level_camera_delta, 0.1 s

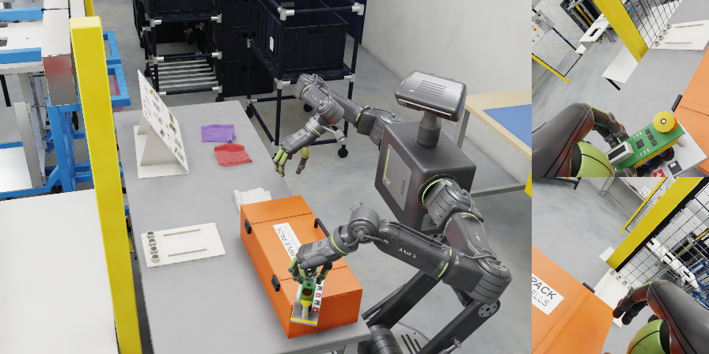R 108 996 1541, -13 99 -5, -91 -14 -38, 42, tips 15 18 124, 23 75 126, 6 75 125, -10 40 66, -22 39 59. L 144 998 1063, 0 100 0, 98 0 -18, 26, tips 15 -29 124, 25 -69 125, 7 -70 125, -10 -43 56, -22 -42 51. Base. Camera 1257, 2 55 83, 100 -3 0

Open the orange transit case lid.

R500500500500500500499t499500500i500500500m500500500r500500501l500500500 L500498500500500500485t504465485i497519494m499517493r500501500l500500500 B497505500
